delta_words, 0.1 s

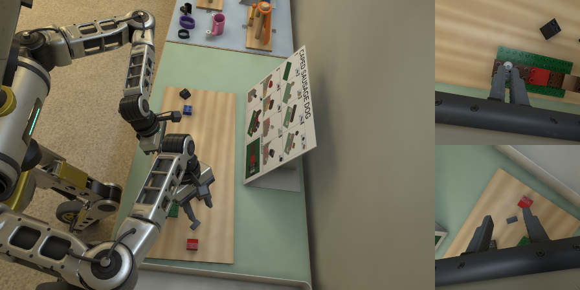R 41 799 344, 30 90 -32, -72 0 -69, 48. L -62 845 546, 39 92 -2, -6 0 -100, 8. Base. Camera 947, 9 82 57, 99 -11 0

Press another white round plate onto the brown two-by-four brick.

R right 0 tipaway 0 L down 5 close 8
